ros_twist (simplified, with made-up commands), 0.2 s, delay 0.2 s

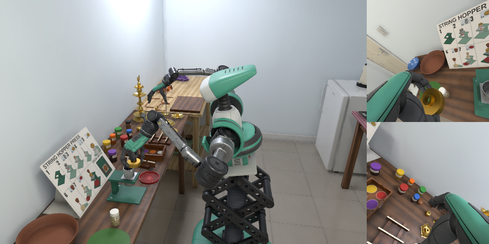R 515 -338 1066, 0 0 -100, 100 0 0, 96, tips 15 -12 123, 21 106 124, 4 106 125, -13 107 122, -28 104 102. L 438 396 1062, 2 0 -100, -79 -62 -1, 52, tips 15 -11 124, 24 -79 125, 6 -77 125, -10 -42 56, -22 -42 51. Base. Camera 33 1463 1748, 16 -90 -41, -99 -17 0

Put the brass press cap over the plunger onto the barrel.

right_twist: {linear: {x: 0.000, y: 0.000, z: 0.000}, angular: {x: 0.00, y: 0.00, z: 0.00}}
right_gripper: {position: 0.096}
right_thumb: {thumb_x: 0.000, thumb_y: 0.000, thumb_z: 0.000}
right_index: {index_x: 0.000, index_y: 0.000, index_z: 0.000}
right_middle: {middle_x: 0.000, middle_y: 0.000, middle_z: 0.000}
right_ring: {ring_x: 0.000, ring_y: 0.000, ring_z: 0.000}
right_little: {little_x: 0.000, little_y: 0.000, little_z: 0.000}
left_twist: {linear: {x: 0.076, y: -0.138, z: -0.036}, angular: {x: -0.02, y: 0.05, z: 1.09}}
left_gripper: {position: 0.037}
left_thumb: {thumb_x: 0.000, thumb_y: 0.000, thumb_z: 0.000}
left_index: {index_x: 0.000, index_y: 0.000, index_z: 0.000}
left_middle: {middle_x: 0.000, middle_y: 0.000, middle_z: 0.000}
left_ring: {ring_x: 0.000, ring_y: 0.000, ring_z: 0.000}
left_little: {little_x: 0.000, little_y: 0.000, little_z: 0.000}
cmd_vel: {linear: {x: 0.000, y: 0.000}, angular: {z: 0.00}}
